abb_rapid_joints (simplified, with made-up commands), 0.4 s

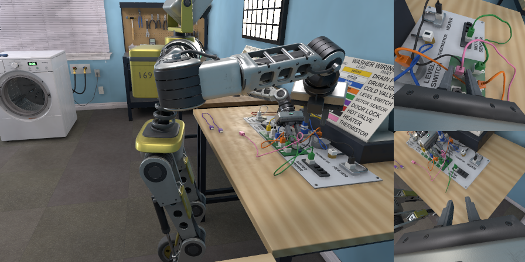R joints 127 85 -118 107 120 -71 -45, 415 -321 275, 26 52 -81, 90 -44 0, 28. L joints 44 33 -56 81 89 -54 -53, 509 57 48, 16 -72 -67, -98 -22 0, 28. Torso joints 455. Base. Camera 133 -990 515, -3 92 -39, 100 3 0
T_ROB_R: MoveAbsJ [126.8,85.2,-118.3,107.4,119.8,-70.9,-44.9], v10, fine, tool0;
T_ROB_R: g_MoveTo 28.0;
T_ROB_L: MoveAbsJ [43.8,32.8,-56.1,81.3,88.6,-53.9,-52.6], v10, fine, tool0;
T_ROB_L: g_MoveTo 28.0;
Set_torso [455.1];
Set_base [0.0,0.0,0.0];

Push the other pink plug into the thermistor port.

T_ROB_R: MoveAbsJ [126.8,85.2,-118.3,107.4,119.8,-70.9,-45.0], v10, fine, tool0;
T_ROB_L: MoveAbsJ [49.3,34.4,-59.7,85.1,82.6,-60.2,-42.5], v60, fine, tool0;
Set_base [0.1,-0.1,0.0];
